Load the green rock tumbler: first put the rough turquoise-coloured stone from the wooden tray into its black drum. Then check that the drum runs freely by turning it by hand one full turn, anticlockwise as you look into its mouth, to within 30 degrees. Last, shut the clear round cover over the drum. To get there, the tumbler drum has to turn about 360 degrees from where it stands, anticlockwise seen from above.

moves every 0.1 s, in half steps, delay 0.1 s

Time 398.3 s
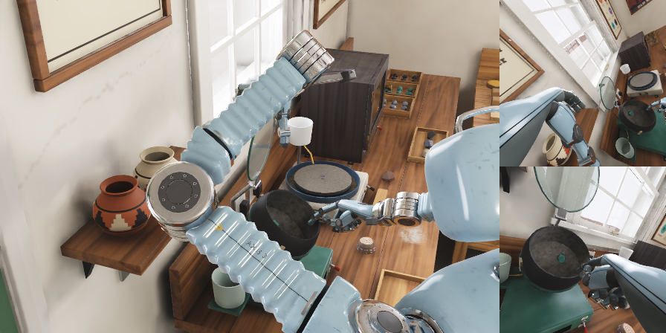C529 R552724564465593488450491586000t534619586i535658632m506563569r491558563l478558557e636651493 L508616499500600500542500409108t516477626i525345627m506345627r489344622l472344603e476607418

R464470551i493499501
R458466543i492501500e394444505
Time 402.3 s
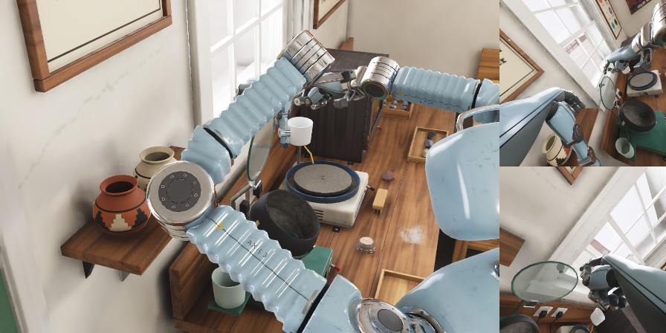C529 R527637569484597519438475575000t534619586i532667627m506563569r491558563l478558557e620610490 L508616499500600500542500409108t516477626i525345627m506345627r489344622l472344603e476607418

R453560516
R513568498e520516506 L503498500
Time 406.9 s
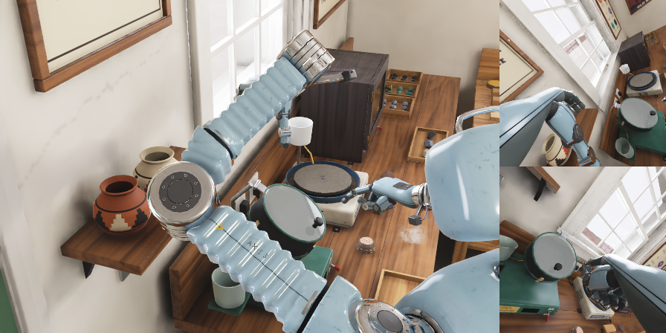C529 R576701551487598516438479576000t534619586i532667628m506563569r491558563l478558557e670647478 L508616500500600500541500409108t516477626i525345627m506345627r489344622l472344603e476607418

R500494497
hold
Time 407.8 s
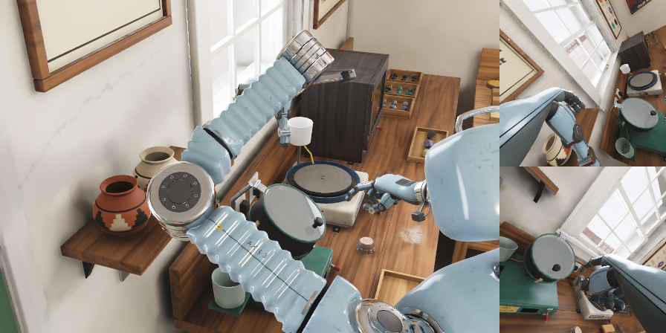C529 R577700551487598516438479575031t529576624i527661628m505586615r489565598l481555580e670646478 L508616500500600500542500409108t516477626i525345627m506345627r489344622l472344603e476607418

Rt490463498m501542504r500574510l492592510
Rt495482497m501522497l497554488
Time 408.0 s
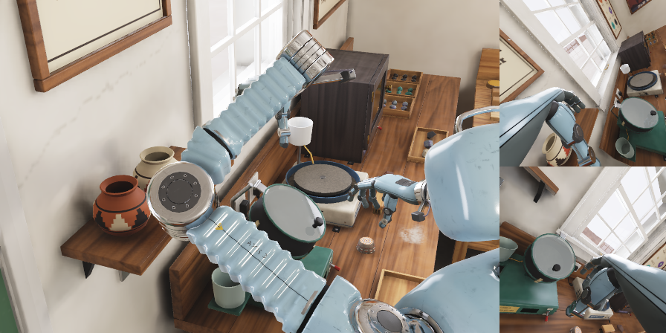C529 R577700551487598516438479575097t519535629i525656627m506639630r487634628l474619622e670646478 L508616500500600500542500409108t516477626i525345627m506345627r489344622l472344603e476607418

Rr501511496l500516490
Rt500496499l500507494
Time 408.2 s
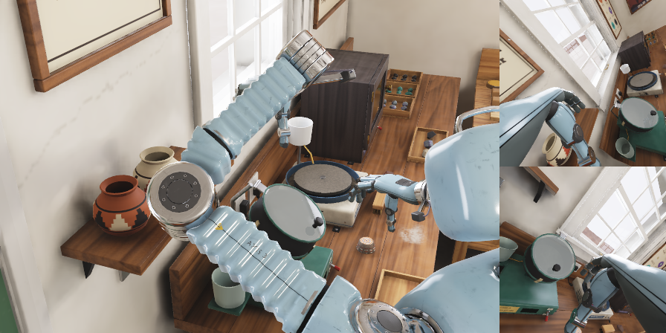C529 R577700551487598516438479575108t516524627i525655628m506650628r489653624l473647610e670646478 L508616500500600500542500409108t516477626i525345627m506345627r489344622l472344603e476607418

Rl499507494
Rl499507495
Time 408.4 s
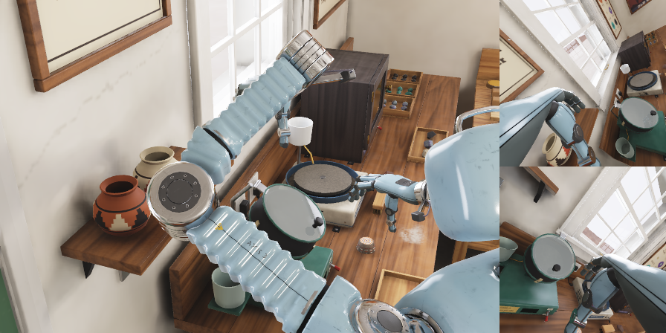C529 R577700551487598516438479575108t516522627i525655628m507655627r489655623l473650608e670646478 L508616500500600500542500409108t516477626i525345627m506345627r489344622l472344603e476607418

Rr500501500
Rt500501500
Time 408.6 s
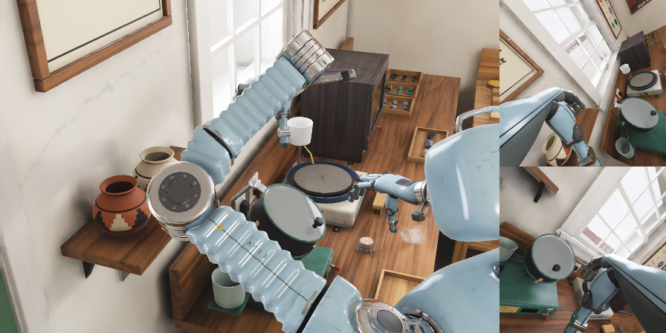C529 R577700551487598516438479575108t516521626i525655628m507655627r489655623l472653605e670646478 L508616500500600500542500409108t516477626i525345627m506345627r489344622l472344603e476607418

hold
hold
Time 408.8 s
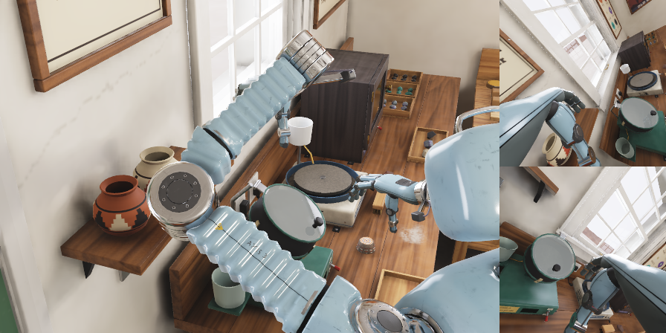C529 R577700551487598516438479575108t516522626i525655628m507655627r489656623l472655603e670646478 L508616500500600500542500409108t516477626i525345627m506345627r489344622l472344603e476607418

hold
hold
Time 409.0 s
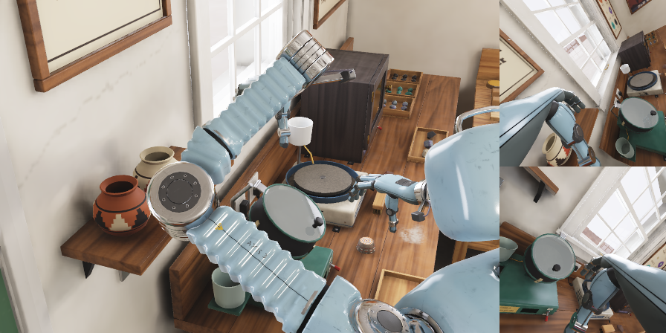C529 R577700551487598516438479575108t516523627i525655628m507655627r489656623l472656603e670646478 L508616500500600500542500409108t516477626i525345627m506345627r489344622l472344603e476607418

hold
hold
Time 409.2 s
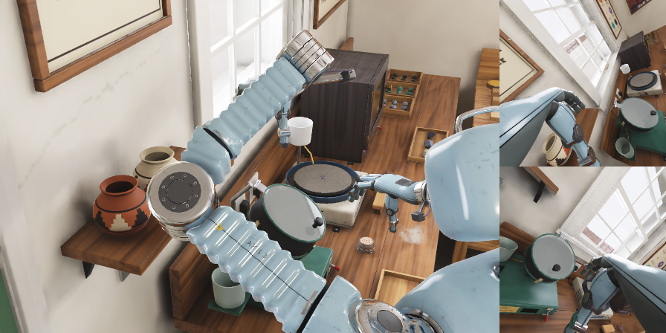C529 R577700551487598516438479575108t516523627i525655628m507655627r489656623l472656603e670646478 L508616500500600500542500409108t516477626i525345627m506345627r489344622l472344603e476607418

hold
hold
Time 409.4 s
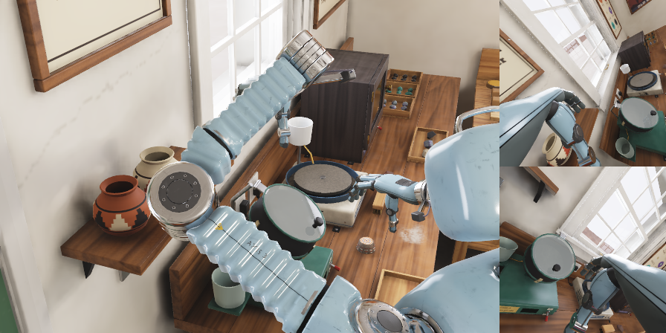C529 R577700551487598516438479575108t516523627i525655628m507655627r489656623l472656603e670646478 L508616500500600500542500409108t516477626i525345627m506345627r489344622l472344603e476607418

hold
hold
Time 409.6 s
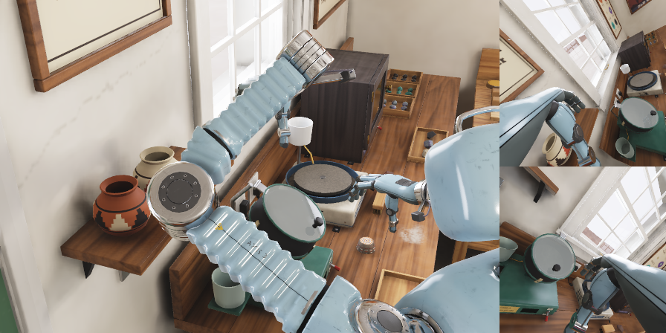C529 R577700551487598516438479575108t516523627i525655628m507655627r489656623l472656603e670646478 L508616500500600500542500409108t516477626i525345627m506345627r489344622l472344603e476607418

done
